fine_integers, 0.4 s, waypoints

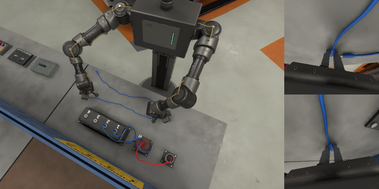R 511 -514 15, 19 -47 -86, 93 37 0, 14. L 424 210 15, -30 40 -87, -80 -60 0, 14. Base. Camera 799 177 1191, -37 -18 -91, -36 93 -4
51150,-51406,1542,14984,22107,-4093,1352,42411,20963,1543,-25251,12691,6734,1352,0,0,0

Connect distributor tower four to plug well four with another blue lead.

51029,-50832,3631,15004,22128,-4064,6,42767,20579,3335,-25254,12700,6729,0,-3,0,-6
